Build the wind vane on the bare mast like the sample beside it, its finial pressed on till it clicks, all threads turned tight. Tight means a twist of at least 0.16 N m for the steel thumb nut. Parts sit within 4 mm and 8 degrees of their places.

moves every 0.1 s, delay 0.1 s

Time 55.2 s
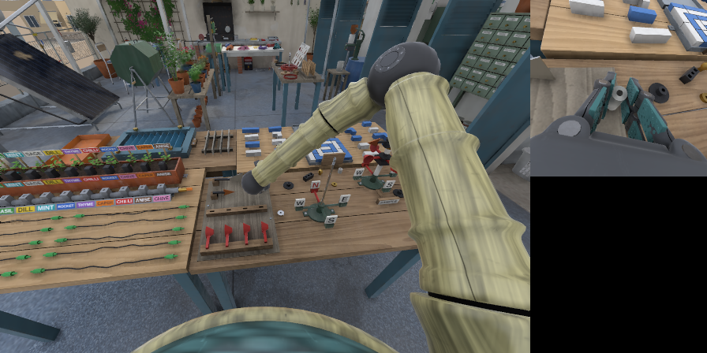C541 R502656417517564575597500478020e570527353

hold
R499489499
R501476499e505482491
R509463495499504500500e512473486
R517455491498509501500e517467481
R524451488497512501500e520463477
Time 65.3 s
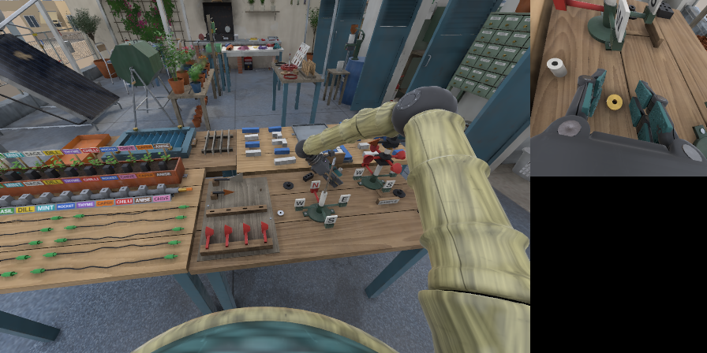C541 R591664427575564483478499402050e592549356

R500501499
R500499499501500500470
hold
hold
R500500500
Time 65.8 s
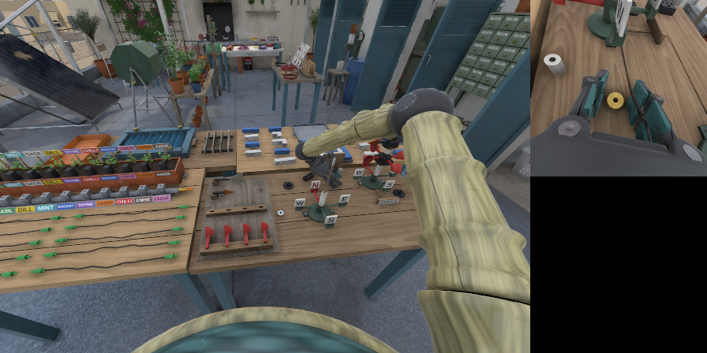C541 R591664427575564484478500402032e592548356

hold
hold
R499487499500499500500
R498473497500497500500e506478492
R494456491500495501500e511464486
R491446484500492501500e513453480
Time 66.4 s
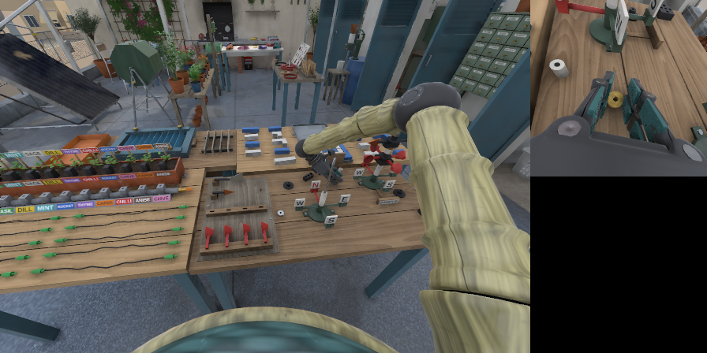C541 R590657426575564486482500402025e595539353

R488442481500490501500e513448475
R487443478500488501500e513450472
R486443476499487501500e513451469
R485444474499487500500e512453467
R483444472500486500500e512455465
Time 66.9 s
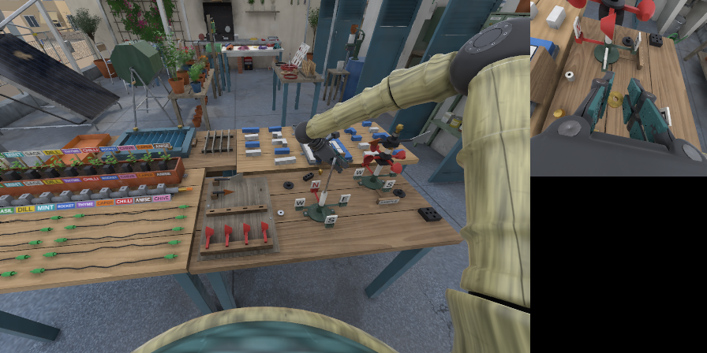C541 R584625415575566504504500400025e602511336

R482446470500486500500e511458464
R482449468500487499500e509461463
R481451466500488499500e508464463
R479455463499489499500e506468465
R478460462499491499500e504472467
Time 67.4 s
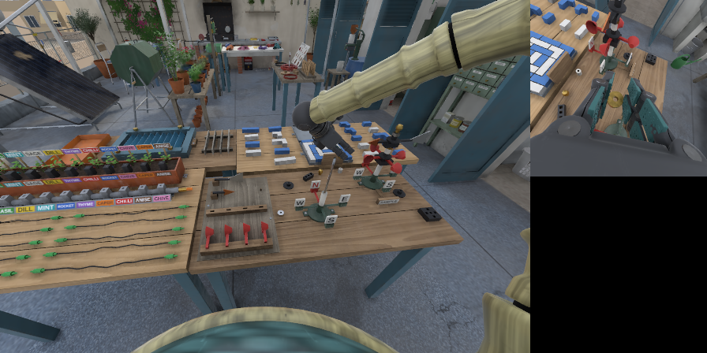C541 R574597397572565523530501405025e608489316

R482473469500494499500e501480476
R488485479500496499500e499488485
R494494490e499495494
hold
hold
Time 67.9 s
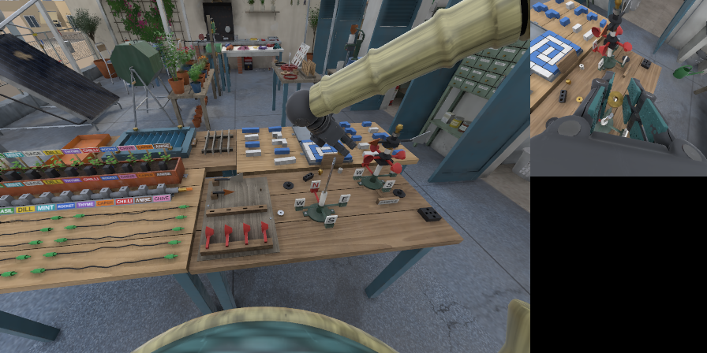C541 R567586385571564530538500408025e609483308

hold
R491501496
R484502493
R486501494
R492502497
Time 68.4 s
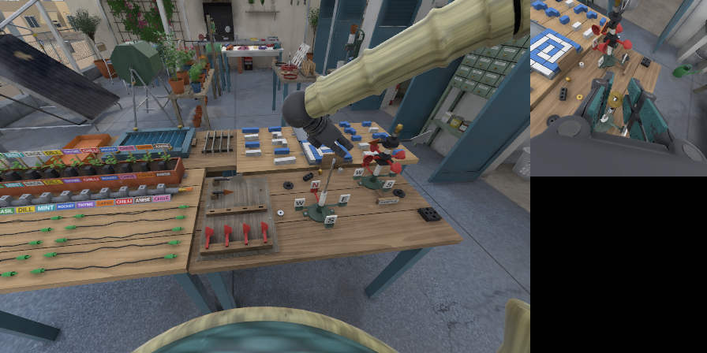C541 R563587383571564529538500408025e605482309

R497504498
R499504499
R499504500
R500504500e502504504
R500506500
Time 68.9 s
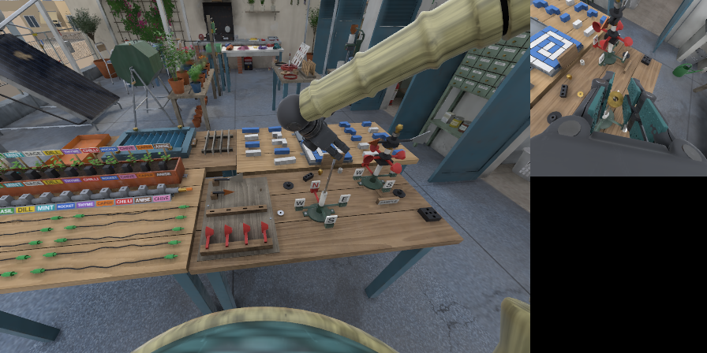C541 R562589382571564529538500408025e604483310

R500507500
R500504500
hold
hold
hold
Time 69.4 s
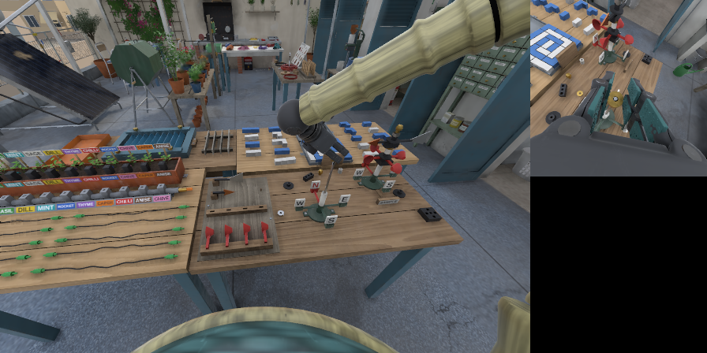C541 R562591382571564529538500408025e604484312

R498507502495500498500
R497514504492500497500
R498514504494500498500
R499510501499500500500e500506507
R500506498507499503500e507503499
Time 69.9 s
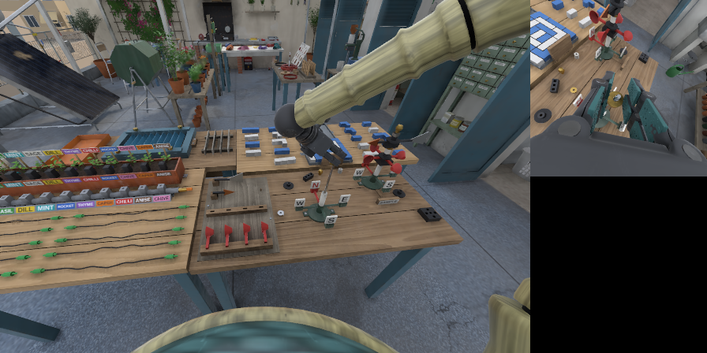C541 R562596383573564523538491408025e600486316

R501504495511500504500e511499493
R501501496507500503500e507498494
R500500498502500501500e503499497
hold
hold
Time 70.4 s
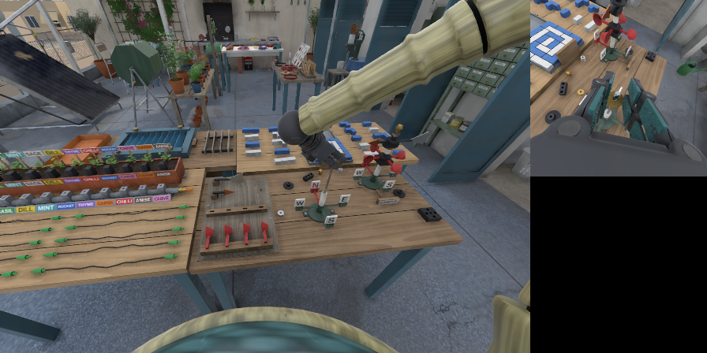C541 R562598382570564531538503408025e603486314

R499511500498500499500
R499524501
R499535501498500499500e492517522
R499540500e494521525
R500542500e492522525
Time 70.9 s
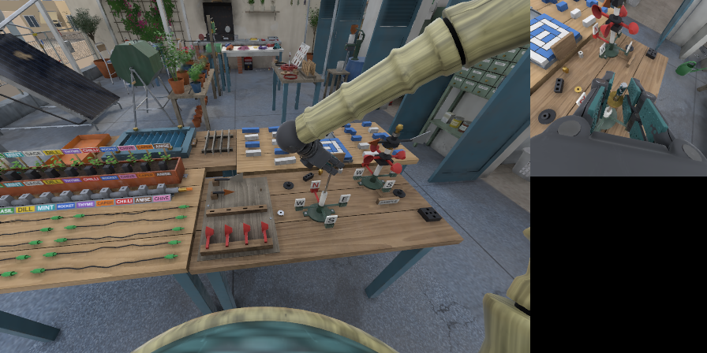C541 R562610382571564529538500408025e600493324

R500542500e492522523
R499537500e492521520
R499531500e494518517
R500522500
R500513500
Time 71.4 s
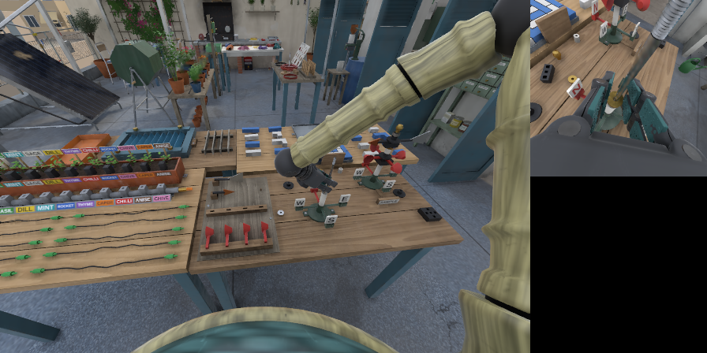C541 R562629382571564529538500408025e596502333

hold
hold
hold
R500501500500500500517
hold
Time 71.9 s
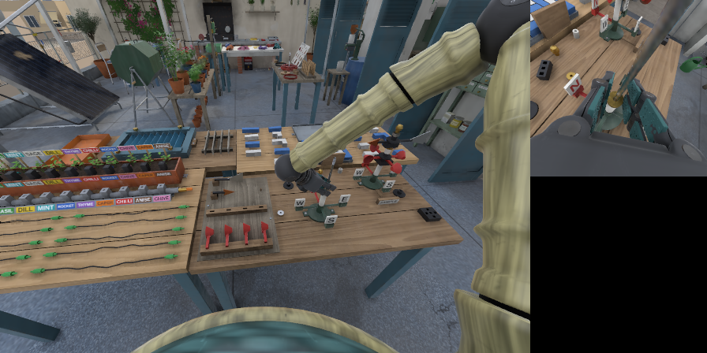C541 R562632382571564529539500408025e595504335

R500500500
hold
R498499499
R489497495
R478494489500501500536e487497502
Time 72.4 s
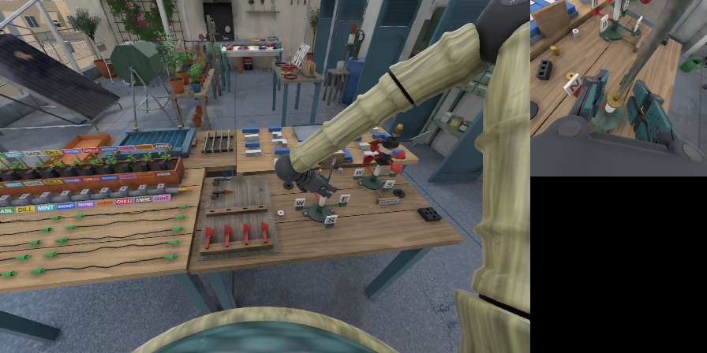C541 R561632382571564529538500408042e593504335

R468490478e481495502
R468490468500502500500e478492500
R495495464500503500500e495492495
R527502465500503499500e519494490
R549507474500503500500e535498487
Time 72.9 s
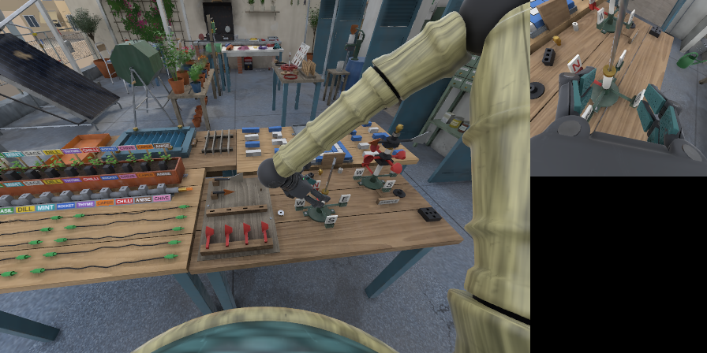C541 R553629367572564527536500407078e591500333

R557510485500504500500e542502486
R558511493500504499500e544505485
R558511498499504499500e543506484
R560511501500504499500e542506483
R560511503500504499500e540507482
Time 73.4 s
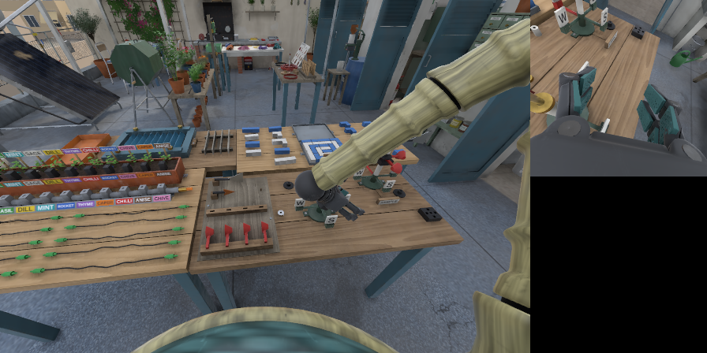C541 R584634361574564522529500404078e614502324

R559511505500504499500e537508481
R558510507500504499500e535508481
R558510509500504499500e533510482
R558511510501504499500e530510483
R558511511501503499500e527511484
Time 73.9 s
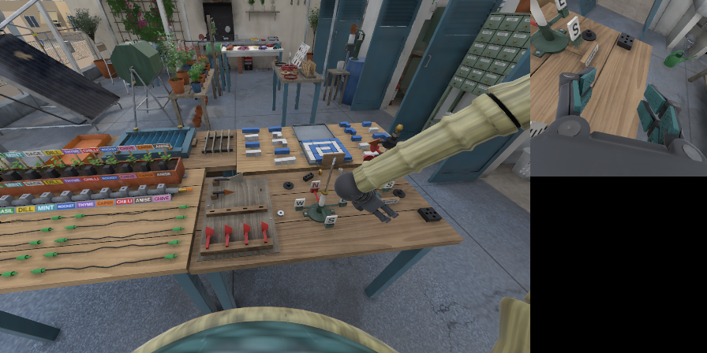C541 R613640365576563517522499403078e630506316

R558510513501503498500e525511485
R558510514500504498500e523513487
R558511515500503499500e521513488
R558511516501503499500e519513490
R558510516501503499500e517514492
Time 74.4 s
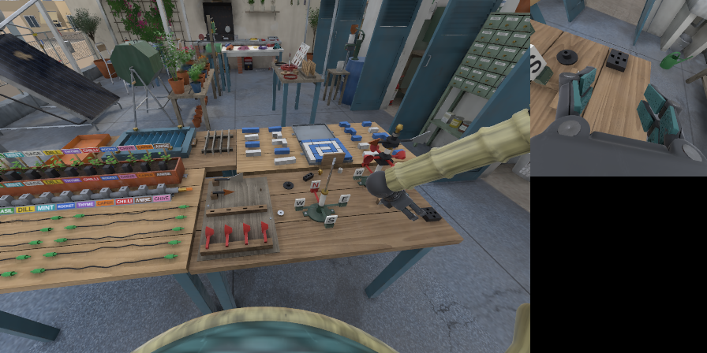C541 R649647372578561512515499401078e646515307

R556509517501502499500e515514494
R550508517501502499500e512514497
R539507513e509512498
R526504509500500499500e505509500
R513500505
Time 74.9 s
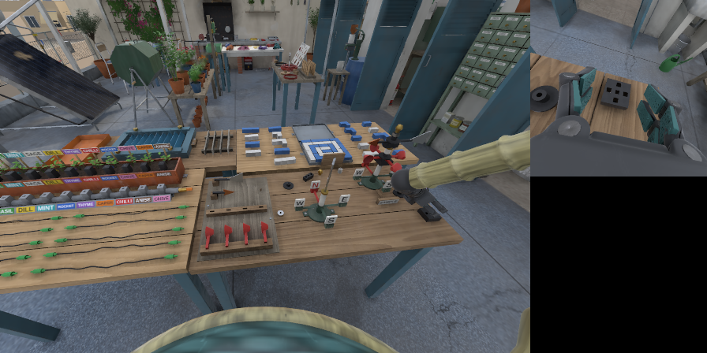C541 R675652380579561509511500401078e651521305

hold
hold
hold
R501506498
R502514495
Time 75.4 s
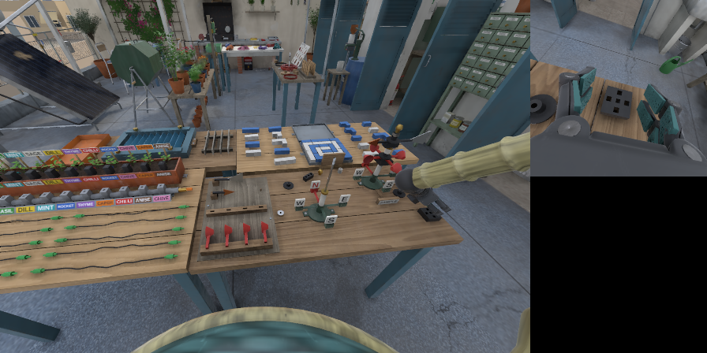C541 R677652381579560509511500401078e652522306

R502520494e504513505
R501522496e504515506
R501518498
R499512499
R498505500
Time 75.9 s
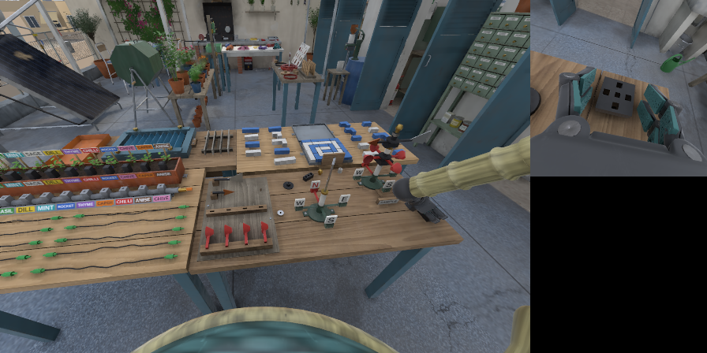C541 R678663379579560509511500401078e652528309

hold
hold
R500499499500500500472
hold
hold
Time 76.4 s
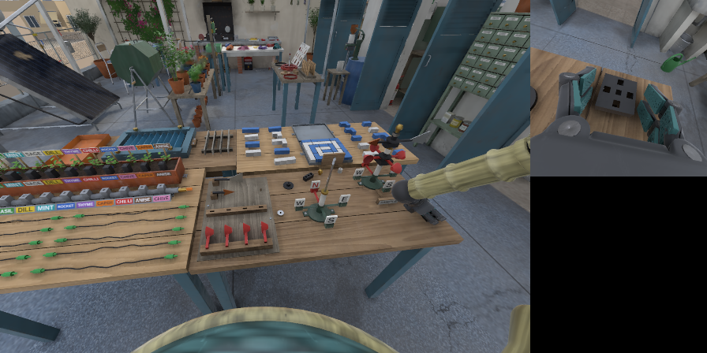C541 R678664379579560509511500401075e652529310

hold
hold
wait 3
R497487500
R491474501e499483489
R477463500e495476489
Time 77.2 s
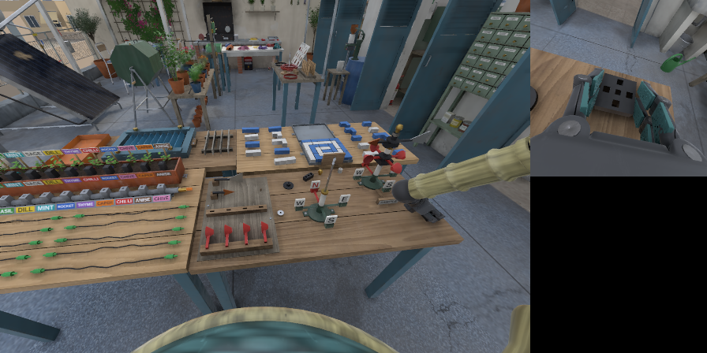C541 R677662379579560509512500401057e652527308

R465457500500500500500e488470492
R456455502e483468495
R453457502e480471498
R451458501e478471499
R450460501e477473501
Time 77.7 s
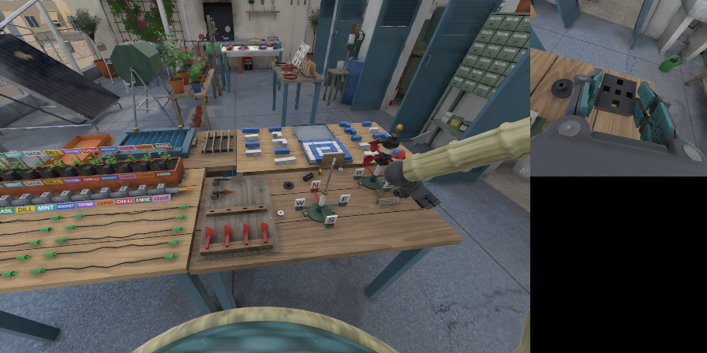C541 R656637379579560510512500401057e644508304

R449462502e476474502
R448463502500500500500e474476503
R446463502e473476503
R447464501e472478504
R445465501e470479505
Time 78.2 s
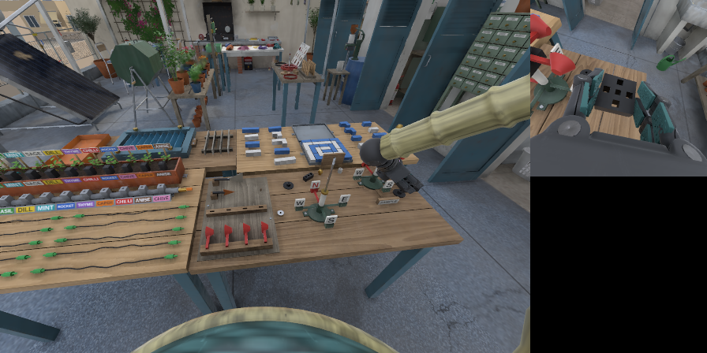C541 R628617380579560510512501401057e630495305

R445467502499499500500e468480505
R445469502e467481505
R444469502e466483506
R443470502e465484507
R443472502e464486507
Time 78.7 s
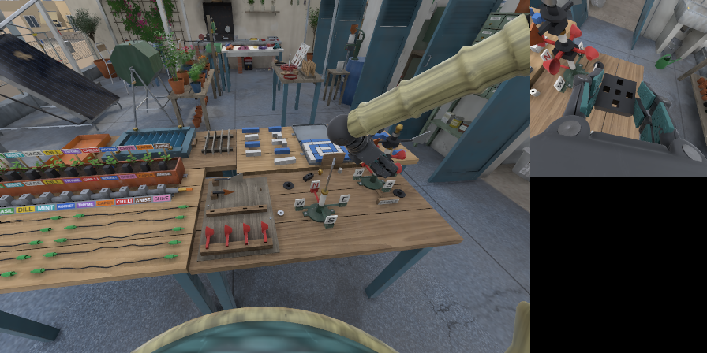C541 R601601381579560510513500401057e615486307

R444474502e464487507
R447476502e465489507
R459483501e472493506
R472490501e481496504
R486495501e490499503
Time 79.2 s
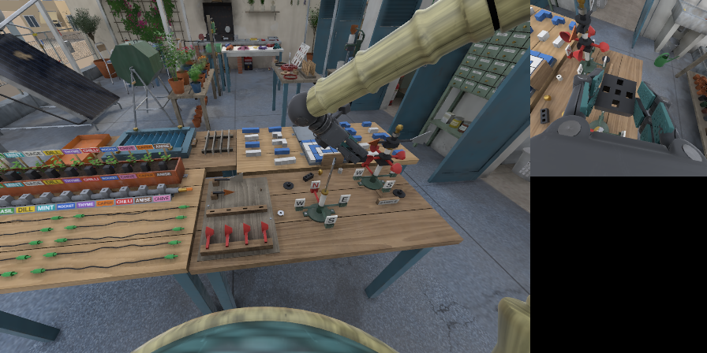C541 R571587381579560510513500401057e596479310

R496499500
hold
hold
R490500501500500499500
R480500502
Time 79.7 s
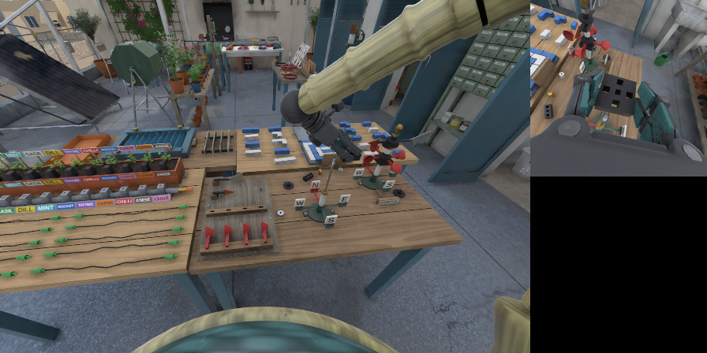C541 R569587382579560510513500401057e593479311

R478500502e483501508
R482501501501500499500e488502507
R491502500
R496502500500500500500
R498503500
